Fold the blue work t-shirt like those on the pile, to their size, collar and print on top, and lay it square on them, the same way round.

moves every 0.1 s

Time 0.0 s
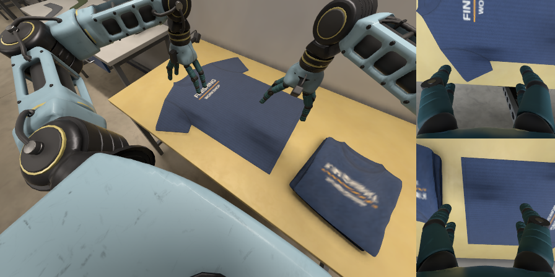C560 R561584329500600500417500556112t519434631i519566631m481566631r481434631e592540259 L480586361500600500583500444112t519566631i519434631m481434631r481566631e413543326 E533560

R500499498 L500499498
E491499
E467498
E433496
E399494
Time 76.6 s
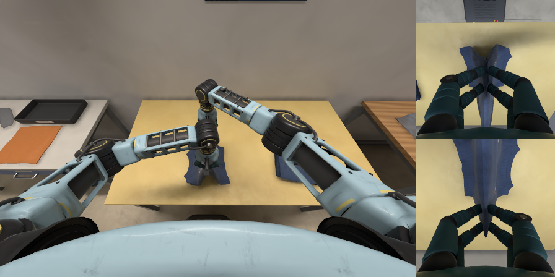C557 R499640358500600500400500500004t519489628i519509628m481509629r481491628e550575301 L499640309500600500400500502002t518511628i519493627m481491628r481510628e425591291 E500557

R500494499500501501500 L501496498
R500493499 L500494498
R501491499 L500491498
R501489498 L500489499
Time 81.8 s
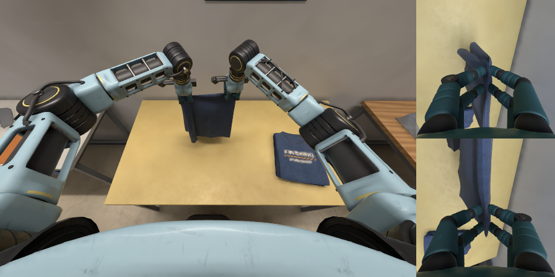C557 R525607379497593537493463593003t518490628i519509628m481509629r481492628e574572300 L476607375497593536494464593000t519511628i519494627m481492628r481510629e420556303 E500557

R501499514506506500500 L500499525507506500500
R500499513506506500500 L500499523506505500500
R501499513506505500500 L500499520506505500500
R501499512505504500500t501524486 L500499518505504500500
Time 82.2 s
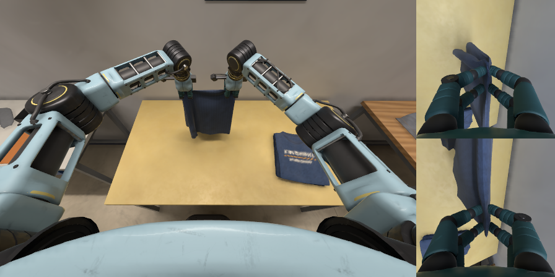C557 R525607384500591542499458591003t518490628i519509628m481509629r481492628e572571301 L476607383499591542500458591000t519511628i519494627m481492628r481510629e424557304 E500557

R501499512505503500500 L501500516505503500500
R500499511 L501500513504501500500
R501499509504501501500 L500499510504500500500
R500499507r500534474 L501499508
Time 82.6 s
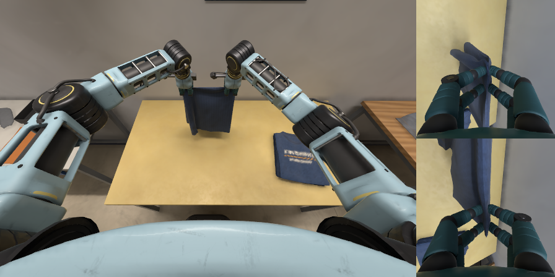C557 R525607388501589546501454589003t518490628i519509628m481509629r481492628e570571301 L476607389500589545502455589000t519511628i519494627m481492628r481510629e426557304 E500557

R500499505 L500499505503500500500
R500499503502500500500 L500499503
hold
hold
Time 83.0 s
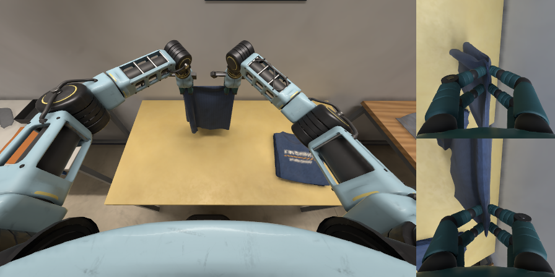C557 R525607390500588548501452588003t518490628i519509628m481509629r481492628e569570302 L476607391500588548502453588000t519511628i519494627m481492628r481510629e427557304 E500557

hold
hold
hold
hold
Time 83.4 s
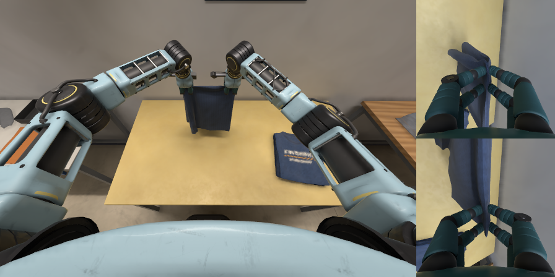C557 R525607390500588548501452588003t518490628i519509628m481509629r481492628e569570302 L476607391500588548502452588000t519511628i519494627m481492628r481510629e427557304 E500557

L500499497
hold
hold
hold
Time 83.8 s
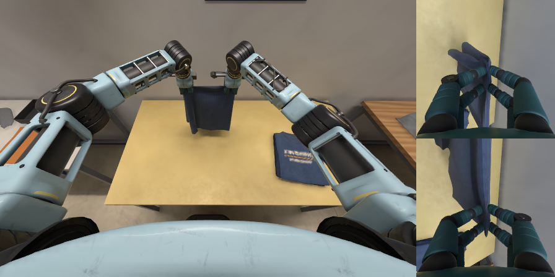C557 R525607390500588548501452588003t518490628i519509628m481509629r481492628e569570302 L476607390500588548502452588000t519511628i519494627m481492628r481510629e427557304 E500557

hold
hold
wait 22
B500499500
B500495499
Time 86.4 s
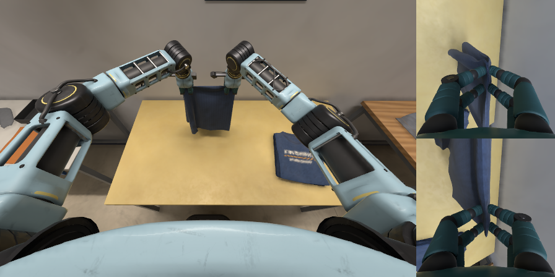C557 R525607390500588548501452588003t518490628i519509628m481509629r481492628e569570302 L476607390500588548502452588000t519511628i519494627m481492628r481510629e427557304 E500557

B501488498
B501480497
B502472496
B502465494
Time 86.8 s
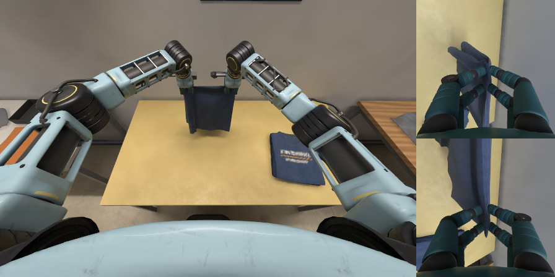C557 R526607390501588548501452588003t518490628i519509628m481509629r481492628e571570302 L477607391500588548502452588000t519511628i519494627m481492628r481510629e429557304 E500557

L504498498 B502459493
B502453493
B503448492
B503443491
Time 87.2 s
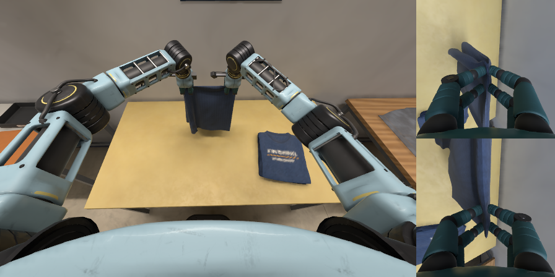C557 R525607390500588548501452588003t518490628i519509628m481509629r481492628e570570302 L476607390500588548502452588000t519511628i519494627m481492628r481510629e428557304 E500557

B503439490
B503436490
B503433489
B503432489
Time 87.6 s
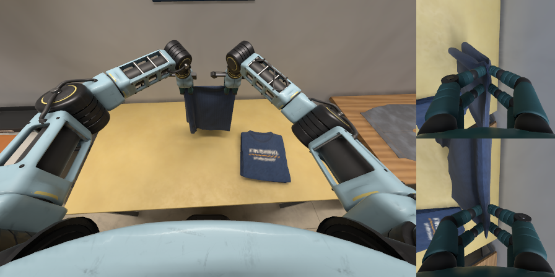C557 R525607390500588548501452588003t518490628i519509628m481509629r481492628e569570301 L476607390500588548502452588000t519511628i519494627m481492628r481510629e427557304 E500557

B503431489
B503431489
B503432490
B503435490
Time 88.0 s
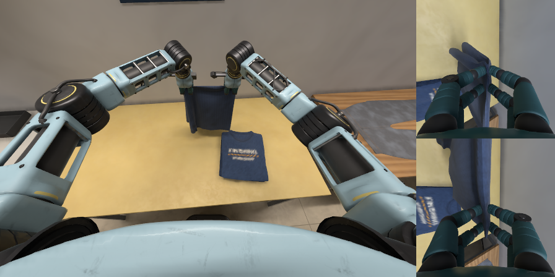C557 R525607390500588548501452588003t518490628i519509628m481509629r481492628e569570301 L476607390500588548502452588000t519511628i519494627m481492628r481510629e427557304 E500557

B503437490
B503441490
B503445491
B503450492
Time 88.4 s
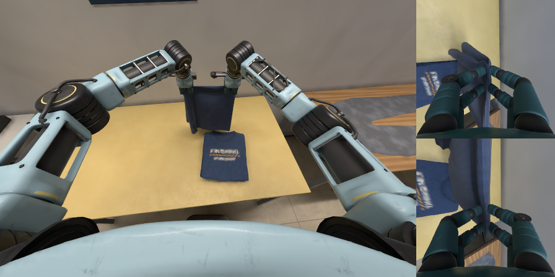C557 R525607390500588548501452588003t518490628i519509628m481509629r481492628e571570301 L476607390500588548502452588000t519511628i519494627m481492628r481510629e429557305 E500557

B503456493
B502462494
B501469495
B501476497
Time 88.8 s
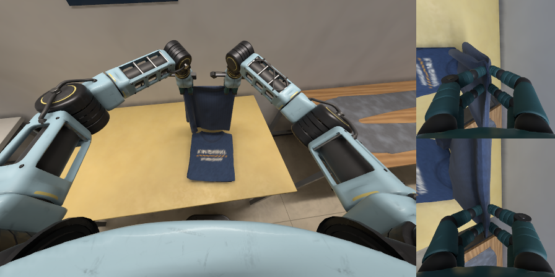C557 R525607390500588548501452588003t518490628i519509628m481509629r481492628e568570301 L475607390500588548502452588000t519511628i519494627m481492628r481510629e426557304 E500557

B501483498
B501491498
hold
hold
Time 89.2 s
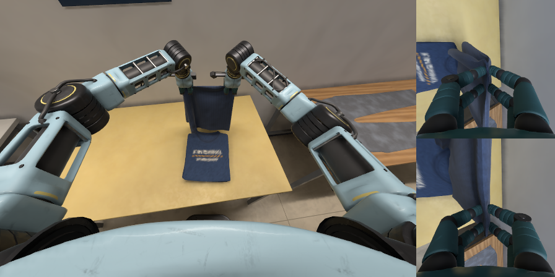C557 R524607390500588548501452588003t518490628i519509628m481509629r481492628e568570302 L475607390500588548502452588000t519511628i519494627m481492628r481510629e426557304 E500557

hold
hold
hold
hold
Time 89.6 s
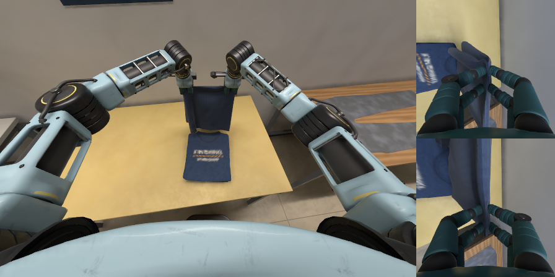C557 R525607390500588548501452588003t518490628i519509628m481509629r481492628e569570302 L476607390500588548502452588000t519511628i519494627m481492628r481510629e427557304 E500557

hold
hold
hold
hold
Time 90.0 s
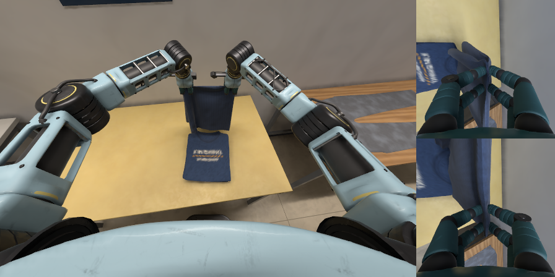C557 R525607390500588548501452588003t518490628i519509628m481509629r481492628e569570302 L476607390500588548502452588000t519511628i519494627m481492628r481510629e427557304 E500557

hold
hold
hold
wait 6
R500500501501500500500 L500500502501501500500
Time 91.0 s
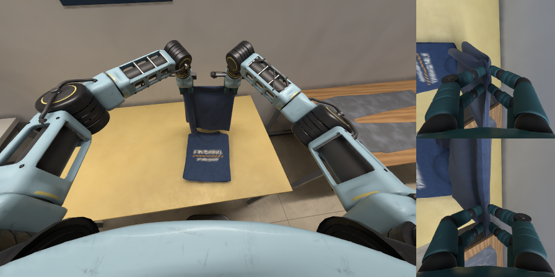C557 R525607390500588548501452588003t518490628i519509628m481509629r481492628e569570302 L476607390500588548502452588000t519511628i519494627m481492628r481510629e427557304 E500557

R500501504502500500500 L500502505503501500500
R500502508503500500500 L499503509504501500500
R500503510504500500500 L500504510504500500500
R500504511505500500500 L499504511504500500500
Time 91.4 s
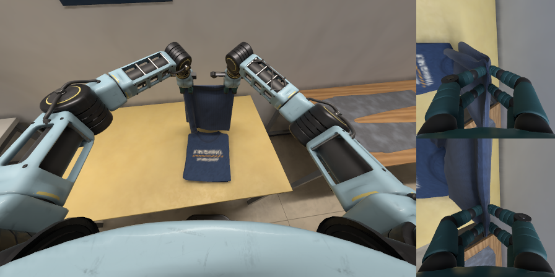C557 R525608394500586551500449586003t518490628i519509628m481509629r481492628e568570302 L476608394500586551503449586000t519511628i519494627m481492628r481510629e428558305 E500557

R500504511505500500500 L500504511505500500500
R500506510505501500500 L499505511505500500500
R500507510504501500500 L500506510505500500500
R500508508504500500500 L500508508
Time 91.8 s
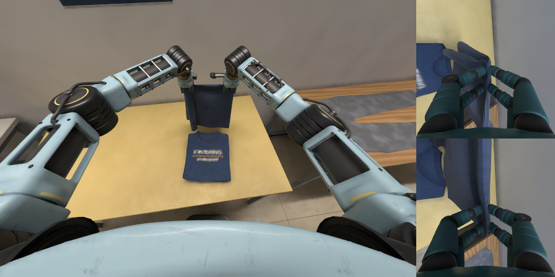C557 R525610398501584555501445584003t518490628i519509628m481509629r481492628e565570302 L476610398500584555502445584000t519511628i519494627m481492628r481510629e431559305 E500557

R500509506 L499509506503501500500
R500511503502500500500 L499512503
R500514501 L500514501
R500517500 L500517500501500500500
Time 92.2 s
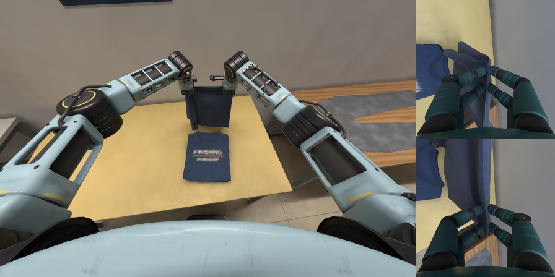C557 R525614400501583556500444583003t518490628i519509628m481509629r481492628e563571302 L476614400501583556503444583000t519511628i519494627m481492628r481510629e433561305 E500557

R500520499 L500520499
R500521499 L500521498
R500521498 L500521498
R501518497 L500517496
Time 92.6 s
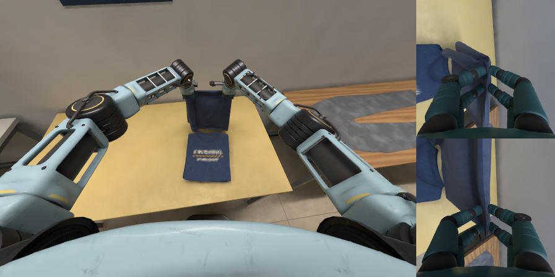C557 R525621400501583556500444583003t518490628i519509628m481509629r481492628e562574301 L476621401501583556503444583000t519511628i519494627m481492628r481510629e435564304 E500557

R501514493 L500514493500500500500
R501511488499500500500 L499511488499500500500
R500508483498500501500 L499509483498500500500
R500508477497500501500 L499507477497500500500
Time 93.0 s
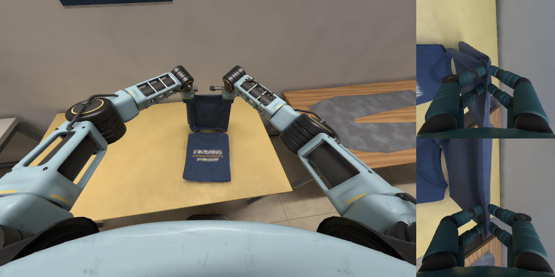C557 R525626397501583555500445583003t518490628i519509628m481509629r481492628e563577300 L476626397501583555503445583000t519511628i519494627m481492628r481510629e433566304 E500557

R500507473496500500500 L500507472496500500500
R500507470496501500500 L500507470496500500500
R501507469496501500500e517508493 L500507469496500500500
R500508470 L499508470496500500500
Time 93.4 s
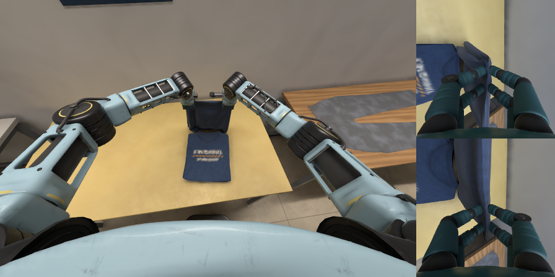C557 R525628388501585552501448585003t518490628i519509628m481509629r481492628e569581297 L476628388500585552502448585000t519511628i519494627m481492628r481510629e427567302 E500557

R501508472497500500500 L499508472
R500510475497500500500 L500510474497501500500
R501511477497500500500 L500511476497501500500
R500512478497500501500 L500512478
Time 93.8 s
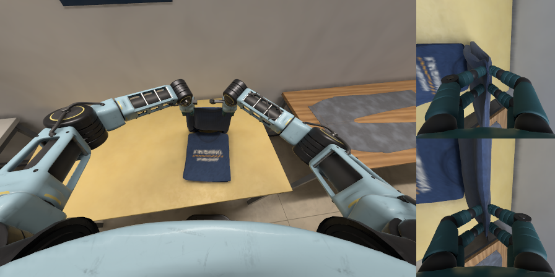C557 R525632380501587550501450587003t518490628i519509628m481509629r481492628e574584295 L476632380501587549503451587000t519511628i519494627m481492628r481510629e421568301 E500557

R501512479 L500512479497500500500
R500512479498500500500 L500512480
R500513480498501500500 L500513480498500500500
R500513481498500500500 L500513480498500500500
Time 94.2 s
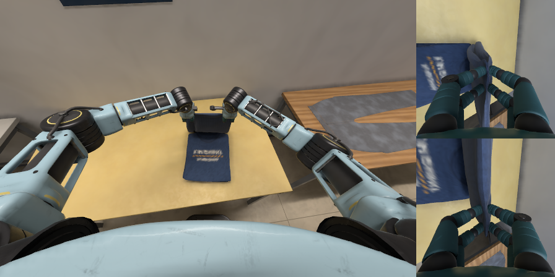C557 R525637373501588548501452588003t518490628i519509628m481509629r481492628e577587292 L476637374501588547503453588000t519511628i519494627m481492628r481510629e418570299 E500557

R500513482498500500500 L499513481
R500513482498500500500 L500513482498500500500
R500514483 L500514483
R501513484 L500514484
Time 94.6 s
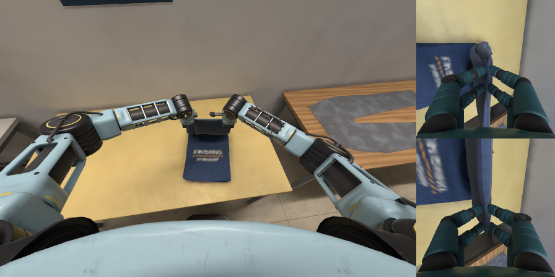C557 R525641368501589546500454589003t518490628i519509628m481509629r481492628e579589290 L476641368500589546502454589000t519511628i519494627m481492628r481510629e416572298 E500557

R500513485499501500500 L500513485499501500500
R500513485498500500500 L500512485
R500513486 L500512486498500500500
R500512487 L500512487
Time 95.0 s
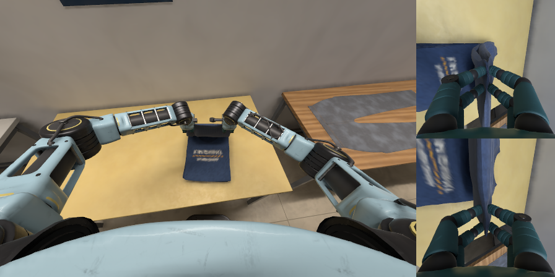C557 R524646364501590544500456590003t518490628i519509628m481509629r481492628e580591287 L475646364501590544503456590000t519511628i519494627m481492628r481510629e415574297 E500557

R500511488 L500511488
R501511489 L500511488
R501511489 L500510489
R500509490499501501500 L500510490
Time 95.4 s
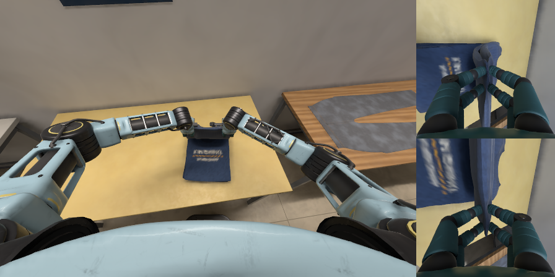C557 R525650360501590544500456590003t518490628i519509628m481509629r481492628e581593285 L475649361500590544502456590000t519511628i519494627m481492628r481510629e415576296 E500557

R500509491 L499509491
R500508492e501501500 L499508492
R500507493500500500500 L499507493
hold
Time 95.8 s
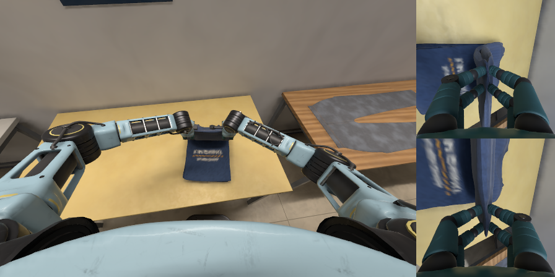C557 R524652358500590544501456590003t518490628i519509628m481509629r481492628e582594285 L475652359500590544502456590000t519511628i519494627m481492628r481510629e414577295 E500557

L500502497
hold
hold
hold
hold
hold
hold
L500499499
hold
hold
hold
L500499499
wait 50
R501500496 L501500496499501500500
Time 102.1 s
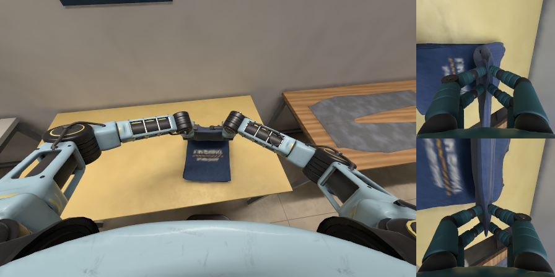C557 R524652358500590544501456590003t518490628i519509628m481509629r481492628e582594284 L475652358500590544502456590000t519511628i519494627m481492628r481510629e414578295 E500557

R501501493499500500500 L501501493
R501502490 L501501490
R501503488 L500502488
R500503486 L500503486499500500500e498499499
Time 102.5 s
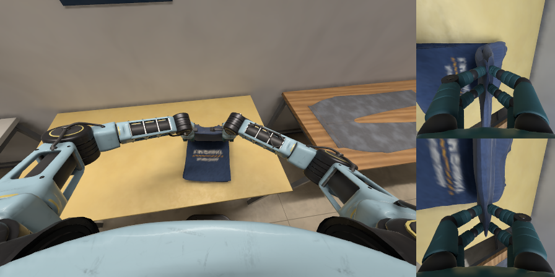C557 R525653356500590543501457590003t518490628i519509628m481509629r481492628e583594283 L476653357501590543503457590000t519511628i519494627m481492628r481510629e413578294 E500557

R500504484499501500500 L500504484
R500505483 L500505483
R500507482 L500506482499500501500
R500507482499500500500 L500507482
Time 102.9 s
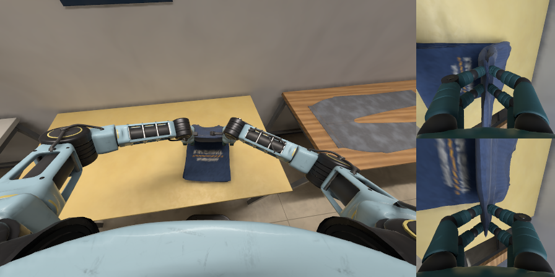C557 R525655351501591542501458591003t518490628i519509628m481509629r481492628e585596281 L476655351501591542503458591000t519511628i519494627m481492628r481510629e412579293 E500557

R500508481498500500500 L500508481498501500500
R500508480 L500509480498501500500
R500509480 L500509480
R500510480498500500500 L500510480498500500500
